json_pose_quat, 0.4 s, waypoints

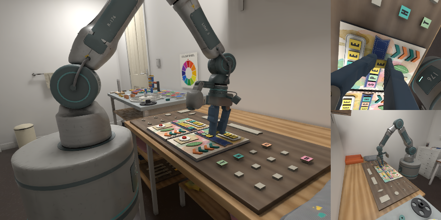R 471 14 65, -17 -6 -98, -94 -30 18, 24. Camera 186 -606 319, 17 96 -23, 98 -19 -7
{"arm": {"position": [0.471, 0.014, 0.065], "rotation": [0.075, 0.804, -0.588, -0.050], "gripper": 0.024}}

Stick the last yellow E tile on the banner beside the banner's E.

{"arm": {"position": [0.472, 0.028, 0.059], "rotation": [0.071, 0.804, -0.588, -0.050], "gripper": 0.020}}
